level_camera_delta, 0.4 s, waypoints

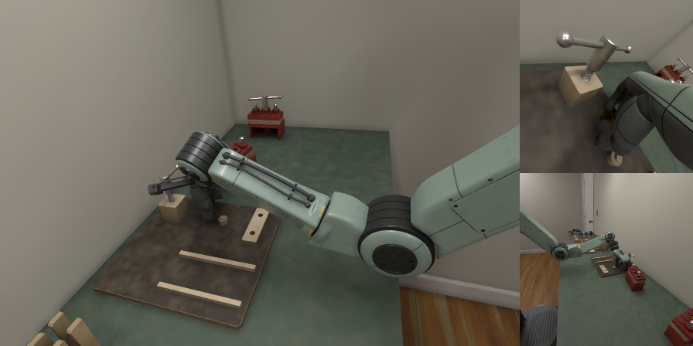R -175 471 572, -1 100 3, -23 -3 97, 12, tips 23 34 129, 24 77 131, 8 52 86, -13 48 76. Base. Camera 1302, -5 54 84, 100 9 0

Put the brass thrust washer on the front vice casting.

R500497500500500500488t500509497i502490496m501500493r500501495 B500500500
